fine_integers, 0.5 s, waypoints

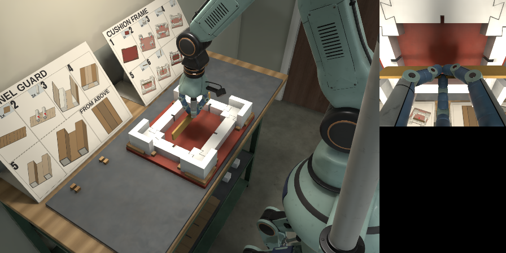R 395 5 110, 1 0 -100, 49 87 1, 5, tips 0 -9 147, 8 3 146, -11 7 147. Base. Camera -4 645 782, 39 -60 -70, -85 -53 -1
39466,471,10956,7962,30254,68,452,0,-929,14701,785,321,14596,-1101,693,14722,0,0,0

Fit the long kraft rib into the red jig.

39393,399,9319,7976,30253,-16,0,0,-712,14571,491,286,14514,-735,403,14543,0,4,-1
